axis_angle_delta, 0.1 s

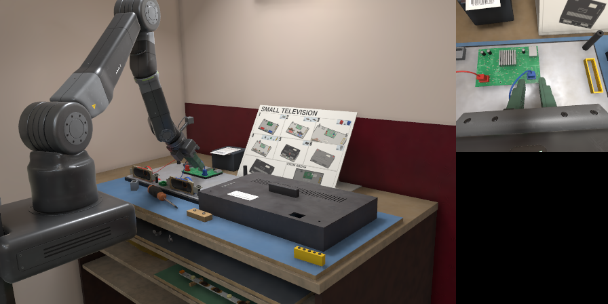R 637 195 84, 63 -5 -78, 0 -100 6, 23. Base. Camera -351 -972 482, 68 70 -23, 71 -71 -4

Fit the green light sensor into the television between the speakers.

position: -0.2 0.2 0.5; rotation: -0.96 0.24 -0.14 7.2
base: 0.0 0.0 0.0
